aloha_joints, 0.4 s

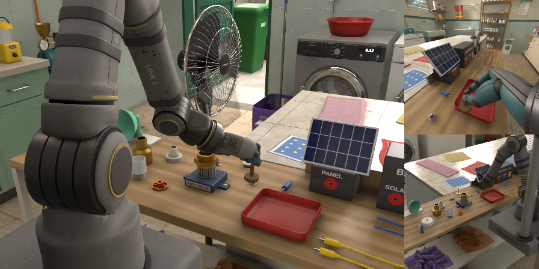R joints -18 17 -6 138 80 -43 27, 463 -50 119, 68 1 -73, 0 -100 -1, 0, tips 13 29 104, 14 45 106, 5 37 54. Torso joints 575. Base. Camera -226 -348 494, 79 48 -39, 51 -86 -2
[-0.309, 0.300, -0.112, 2.405, 1.404, -0.752, 0.464, 0.00, 0.013, 0.029, 0.104, 0.014, 0.045, 0.106, 0.005, 0.037, 0.054, 0.575, 0.000, 0.000, 0.000]

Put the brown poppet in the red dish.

[-0.237, 0.412, -0.170, 2.384, 1.437, -0.782, 0.576, 0.00, 0.013, 0.036, 0.103, 0.015, 0.037, 0.104, 0.005, 0.037, 0.054, 0.575, 0.000, 0.000, 0.000]
